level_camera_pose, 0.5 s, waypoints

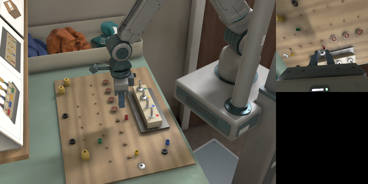R -59 760 882, 1 100 0, -10 0 100, 25. Base. Camera 867, 0 63 78, 100 0 0
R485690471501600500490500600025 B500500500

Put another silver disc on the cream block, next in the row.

R508685479501600500476500597020
